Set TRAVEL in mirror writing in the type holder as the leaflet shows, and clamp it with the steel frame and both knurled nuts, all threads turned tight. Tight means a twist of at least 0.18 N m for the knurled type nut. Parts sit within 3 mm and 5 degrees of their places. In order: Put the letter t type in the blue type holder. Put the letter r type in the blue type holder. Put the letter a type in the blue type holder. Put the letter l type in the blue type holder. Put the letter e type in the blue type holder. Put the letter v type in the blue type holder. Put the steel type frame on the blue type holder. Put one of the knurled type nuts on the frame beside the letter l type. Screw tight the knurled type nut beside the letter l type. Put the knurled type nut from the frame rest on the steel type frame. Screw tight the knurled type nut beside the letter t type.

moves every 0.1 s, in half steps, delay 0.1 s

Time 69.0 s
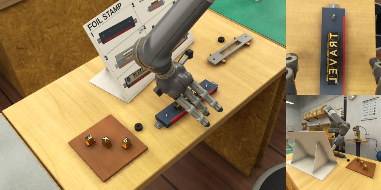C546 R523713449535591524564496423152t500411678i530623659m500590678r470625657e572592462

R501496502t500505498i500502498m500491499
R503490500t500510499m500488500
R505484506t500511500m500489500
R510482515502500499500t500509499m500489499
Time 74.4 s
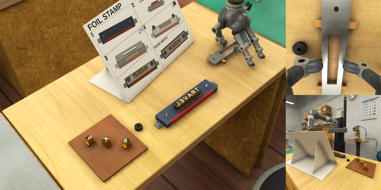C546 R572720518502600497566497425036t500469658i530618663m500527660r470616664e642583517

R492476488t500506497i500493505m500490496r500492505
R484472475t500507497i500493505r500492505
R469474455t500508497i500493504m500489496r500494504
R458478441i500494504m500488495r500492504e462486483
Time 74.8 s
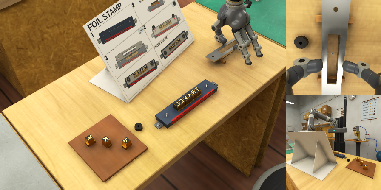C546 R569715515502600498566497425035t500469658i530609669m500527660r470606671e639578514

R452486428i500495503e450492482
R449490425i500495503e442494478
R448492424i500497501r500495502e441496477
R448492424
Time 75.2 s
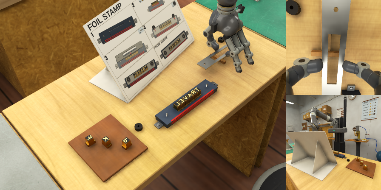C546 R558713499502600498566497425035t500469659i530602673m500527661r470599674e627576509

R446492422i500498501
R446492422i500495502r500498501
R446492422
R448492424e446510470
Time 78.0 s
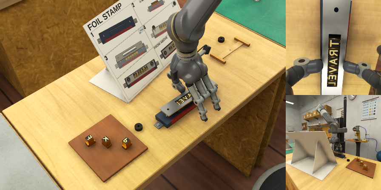C546 R526715452506600500566496425036t500469657i530595676m500528659r470595676e590583486

hold
hold
R501520502t500505500i500503499m500491500r500503499
R503518500t500504500i500508496m500492500r500508496
R503512500i500511494r500511495
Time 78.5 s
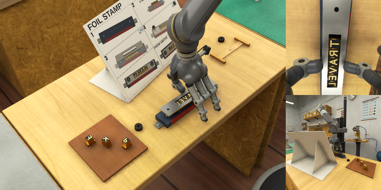C546 R526715451506600500566496425036t500469656i530598675m500528658r470598675e590584486

R503506500i500510494m500492500r500511494
R501498502
R501492502i500505497r500505497
R501488502
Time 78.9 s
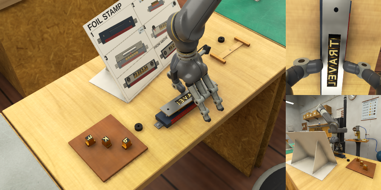C546 R526714452506600500566496425036t500469658i530608669m500528660r470608669e590583486

R500484500
R500486500t500506498i500499501m500491496r500498501
R502492499i500496502r500497502
R500496500t500507498i500494503m500490496r500495503
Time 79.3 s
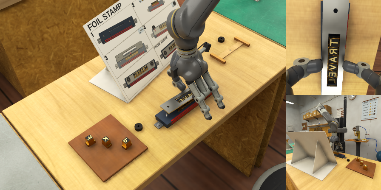C546 R526712452506600500566496425035t500469658i530608669m500527661r470608669e591581486

Rt500507497i500494503m500489495r500494503
Ri500494503m500488495r500495503
Rt500508496i500494503m500487494r500494503
Ri500494503r500493503
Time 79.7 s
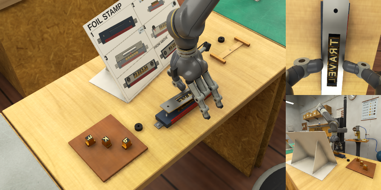C546 R526712452506600500566496425035t500469659i530601673m500527661r470602673e591581486

R499498498503500495500
R499498498507500489500t500508497i500496502r500495502
R499500496507500489500
R500502497505500490500
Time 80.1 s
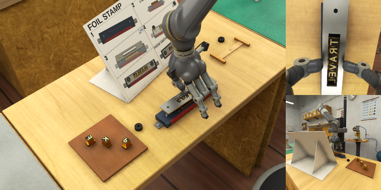C546 R526712451512599503565495425035t500469659i530596675m500527661r470596675e588582483

R501506502
R500510500502500499500
R500512500
R500514500
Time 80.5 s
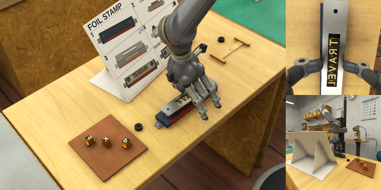C546 R526714451514599505565494424035t500469659i530595676m500527660r470595676e586584481

R500520500
R502524499e494522505
R502524499
R502526499
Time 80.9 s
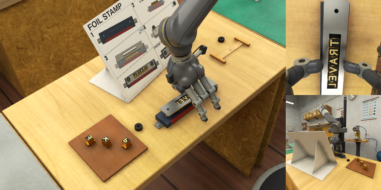C546 R526715451514599505565495425036t500469657i530595676m500529659r470595676e585586482

Rm500486497
Rt500506499m500487498
hold
Rt500504500i500503499m500490500r500503499
Ri500508496m500492500r500508496
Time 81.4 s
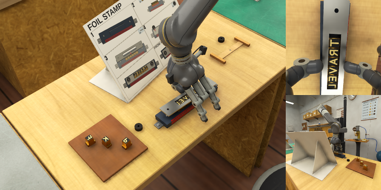C546 R526715451514599505565495425036t500469656i530596676m500529658r470596675e585586482

R502520499i500510495r500511495
R502518499i500510495r500510495
R502512499i500508496r500507496
R502504499
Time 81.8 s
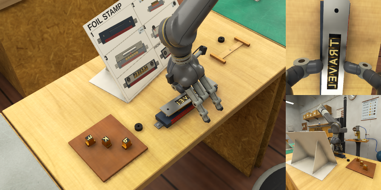C546 R526715451514599505565494425036t500469657i530608670m500529658r470607670e586586482

R502498499i500502498r500503498
R502490499
R502486499
R501484502
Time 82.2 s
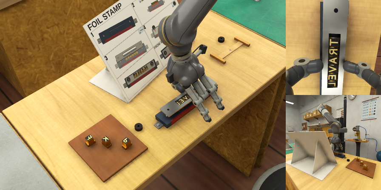C546 R526714451514599505565494425036t500469658i530609668m500528661r470610668e586584482

R501488502m500491497
R500492500t500505498i500498502m500490496r500498501
Ri500496503r500496503
Rt500506498i500494504m500489495r500494503
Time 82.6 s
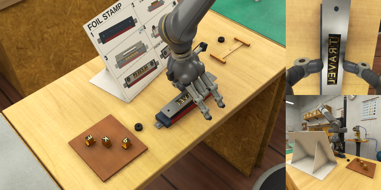C546 R526712451514599505565494425035t500469658i530608669m500528661r470608669e587583482

Ri500493504m500488495r500494504
R501498502
Rt500507497i500494503m500487494r500494503
R497498500494500502500i500494503r500496502
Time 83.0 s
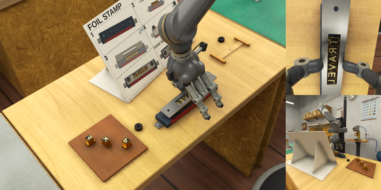C546 R526712451514599505565494425034t500469658i530601673m500527661r470602673e587583482

R496500498488500505500i500494503m500488494r500496502
R496500498485500507500r500496502
R495500497485500507500
R497502497
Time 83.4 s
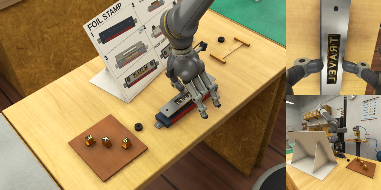C546 R525712451510599495566490425034t500469658i530596676m500527661r470597676e590585487

R499504498
R499508498
R500510500
R501512502498500501500
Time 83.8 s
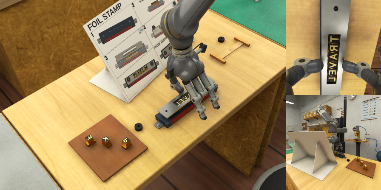C546 R525714450510599494566489425034t500469658i530596676m500527661r470596676e590586488

R501514502
R501516502
R500516500
R500512500
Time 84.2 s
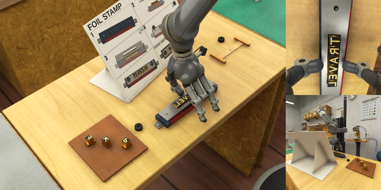C546 R525717450509599494566489425034t500469658i530596676m500527661r470596676e589588488

R500508500
hold
hold
Rt500505498i500499500m500490495r500499500
Rt500502500m500497499
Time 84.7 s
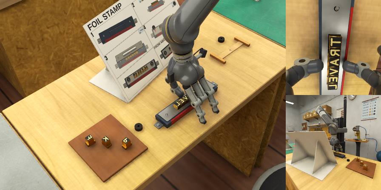C546 R525718450509599494566490425034t500470658i530595676m500527661r470595676e589589488

Rt500499500i500501500m500501500r500501500
Rt500497500i500501500m500502500r500501500
Rt500496500m500504500
Rt500494501m500505500
Rt500494501i500514492m500505500r500514492
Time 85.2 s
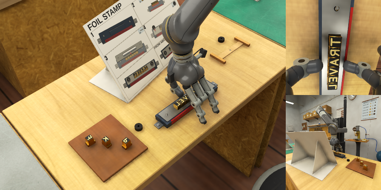C546 R525718450509599494566489425039t500468658i530596676m500530661r470596676e589589488

Ri500517490r500517490
Ri500519489m500501499r500516490
Rt500497500i500515489r500516489
Ri500512491r500513490
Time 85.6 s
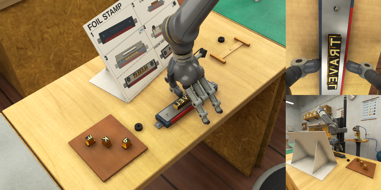C546 R525718450509599494566489426046t500464658i530614665m500533660r470613666e589589488

Ri500508493
hold
R500494500t500501500i500501499r500504496
R499484498t500502500i500504496
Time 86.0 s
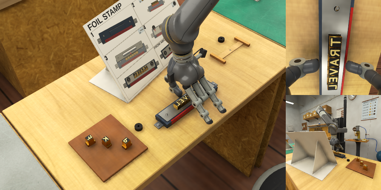C546 R525718450509599494566489425048t500462658i530621660m500533660r470621660e589589488

R489476493
R475474487501498502500t500502500i500504496
R454478474503496503500i500504496e478506477
R434486459503496503500
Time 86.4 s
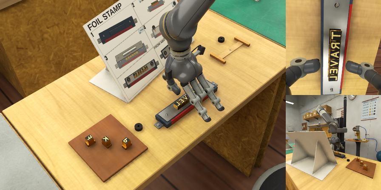C546 R521713448508600495567490426046t500464658i530622660m500533660r470622660e587588485

R416496448504494505500r500505496
R407506443505492506500
R404510443505492509500r500503497
R408512445505494509500
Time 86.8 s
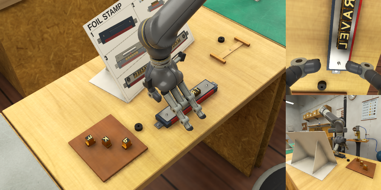C546 R502713437505600497571494429045t500465658i530622660m500533660r470625657e575596471

R421514454504494507500r500499501
R440516464504496507500
R463514479502498506500
R481510490
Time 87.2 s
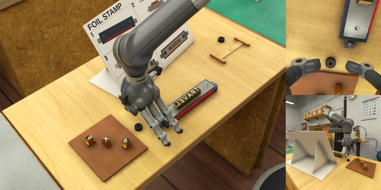C546 R486716428502600500573499432045t500465658i530622660m500533660r470625657e568605459

hold
R497500500
hold
hold
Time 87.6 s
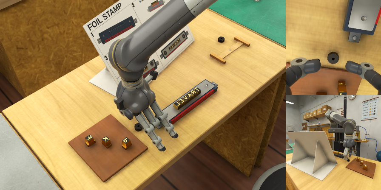C546 R484717427501600500573500432045t500465658i530622660m500533660r470624657e568606458

R500504503t500502500i500503497m500496500
R498510501t500503500m500495500
R498518501t500505500
R500522500500500503500t500503500i500503497
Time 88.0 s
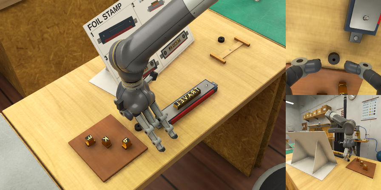C546 R484719427500600500573500432039t500467658i530621660m500529660r470624657e567608458

R500522500t500505499i500501499m500496498r500496503
R500518500t500501500i500504497m500498500r500500499
R500512500t500502499i500502498m500495498r500497502
R500506500t500500501i500505496m500502501r500503498
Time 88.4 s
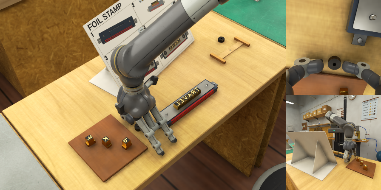C546 R484723427499600500573500432033t500470657i530622659m500526659r470622658e567610458

hold
hold
Rt500504500m500496501
Rt500512500m500488501
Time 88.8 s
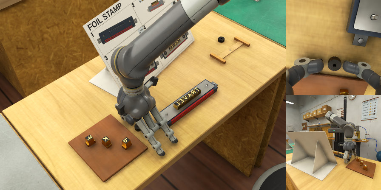C546 R484724427499600500573501432034t500470658i530624658m500527660r470625657e567610458

Rm500488500
Rt500502499i500500499m500498498r500499501
Rt500501497i500498502m500497496r500496503
Rt500503496i500494505m500493494r500492507
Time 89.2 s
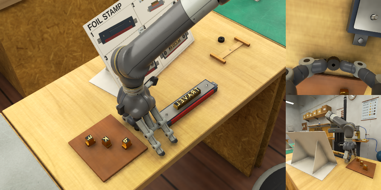C546 R484724427499600500573501432022t500476658i530621661m500522660r470623658e567610458

Ri500492506m500493496r500492506
R500494500t500505498i500491507m500493498r500492506
R501486502500498500500i500492506r500492506
R510478505500490500500i500492506r500492505e508484519
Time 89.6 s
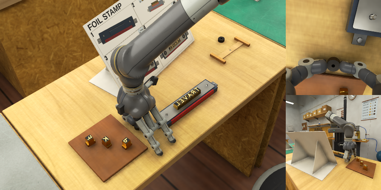C546 R484722427500600500574500433021t500477657i530613667m500521659r470614666e567609458

R522470507500482500500i500494504m500492497r500492505e513474531
R539464514500468500500t500505498r500492505
R554466520500452500500r500492505
R565472523500444500500i500497501r500492505
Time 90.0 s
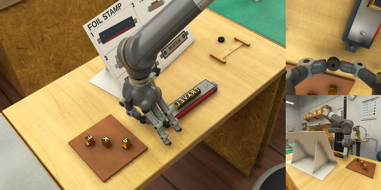C546 R492715430499600500588501453020t500477657i530607671m500520659r470604672e572601468

R569480525502442499500
R561488522500448497500i500496502
R547498515499460498500i500494503r500499500
R529504509499476498500i500493503
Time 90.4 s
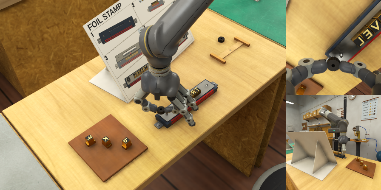C546 R505713435499600500599501490020t500477657i530603673m500520659r470599675e580595479

R514506507500488497500e506510513
R504504502i500495502r500498501
R500502500
hold
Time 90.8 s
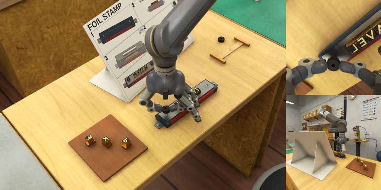C546 R507714435500600500600500495020t500477657i530595676m500520659r470597676e581597481

hold
R502502499
R503504497
R503506497
R502508499
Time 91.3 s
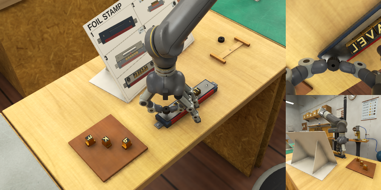C546 R507714435500600500600500495020t500477657i530595676m500520659r470596676e580597480

R502508499
R500508500
R500508500
R501506502
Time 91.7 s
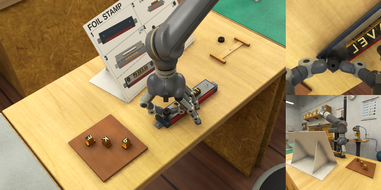C546 R507716435500600500600500495020t500477657i530595676m500520659r470596676e580598480

hold
R501500502
hold
hold
R500498500500508500500
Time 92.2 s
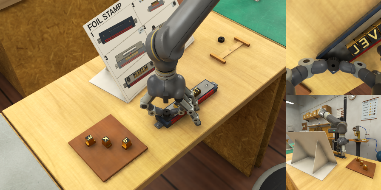C546 R507717435500600500600500495020t500477657i530595676m500521660r470596676e580598480

R498498501500522500500
R498498501500556500500
R498498501500590500500e495474478
R500498503500606500500
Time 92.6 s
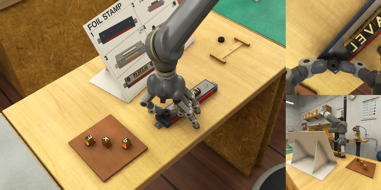C546 R507717435500600500594500465020t500477657i530595676m500521660r470596676e579595477

R501498502498608501500
R500498500500608500500
R500498500499608498500
R500498500499608498500
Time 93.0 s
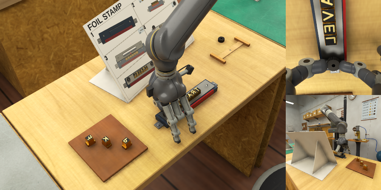C546 R507717435500600500536500407020t500477657i530595676m500521660r470596676e577587469

R500498500500600500500
R500498500500562500500
R500498500500520500500
hold
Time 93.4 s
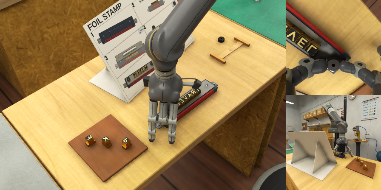C546 R507717435500600500478500402020t500477657i530595676m500521660r470596676e576583463

hold
R500502500500492500500t500502499m500496498
R500504500500480500500t500501500m500499500e502512514
R500504500500458500500t500498500m500501500
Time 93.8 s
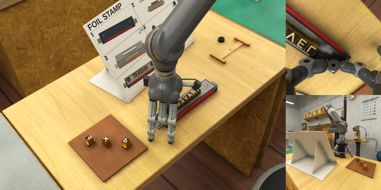C546 R507717435500600500482500402021t500477657i530595676m500521660r470596676e576584464

R500504500500436500500t500497500m500503500
R500502500500426500500
R503502500500424500500t500498500
R501500502500424500500i500504498m500501500r500504498
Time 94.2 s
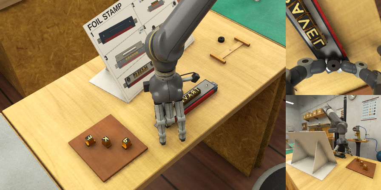C546 R507717435500600500531500405026t500474657i530595676m500524660r470596676e577588470

R500500500500430500500i500515492r500516491
R500500500500460500500i500520489r500520487
R502500499500488500500i500519488r500518487
Ri500513490r500512491
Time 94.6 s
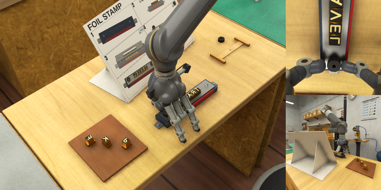C546 R507718435500600500566500425027t500474657i530611668m500524660r470612667e578591473

Ri500509493r500509494
R501500504i500507495r500506496
R504500517
R506500529i500502498r500501499
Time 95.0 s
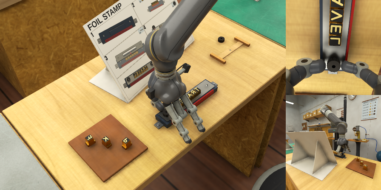C546 R507718436500600500566500425028t500474657i530624658m500525660r470623658e578591474

R486500512r500501499
R464500483e483528486
R467500465i500504496m500495498e482520479
R489502465m500492498
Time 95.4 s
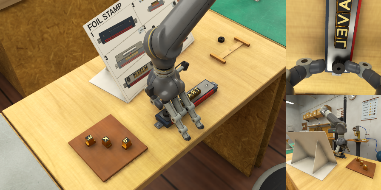C546 R504717435500600500566500425033t500474657i530621660m500530662r470624657e577594472

R518500474t500500501m500494498
R534496487m500499500
R535498507
R535502523
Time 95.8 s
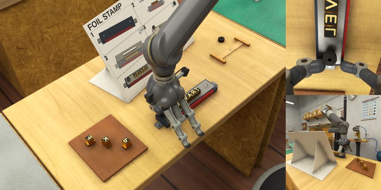C546 R507717431499600500566501425030t500470659i530622660m500523660r470624657e577590472

R527502532t500504498
R509502532t500505498
R484500524m500501500
R468500512
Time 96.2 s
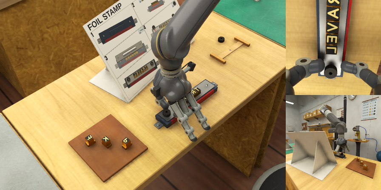C546 R510718438500600500566500425028t500473658i530622660m500524660r470624657e580590476

R465500493t500500501
R465498477t500499500
R473500468m500493499
R491502465m500491498
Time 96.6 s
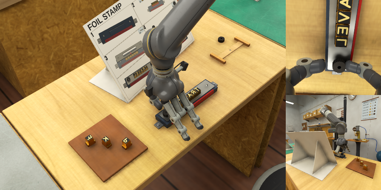C546 R503717435500600500566500425034t500473658i530622660m500531662r470624657e576593472

R518500474m500493498
R535498489m500499499
R538498507m500501500
R535500523t500502500e519488528
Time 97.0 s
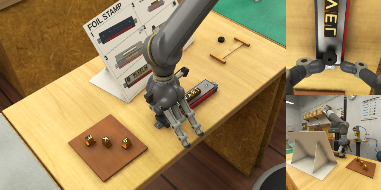C546 R507717431499600500566501425030t500470659i530622660m500523659r470624657e577590472

R527502532t500505499
R507502533t500506498
R481500524
R468500512t500501499
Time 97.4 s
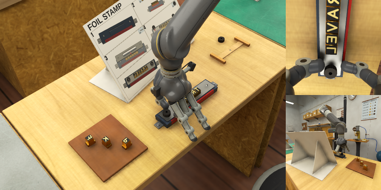C546 R510718438500600500566500425028t500473658i530622660m500524660r470624657e580590476

R465500493
R465498477t500499500
R471500467m500493499
R491502465m500491498
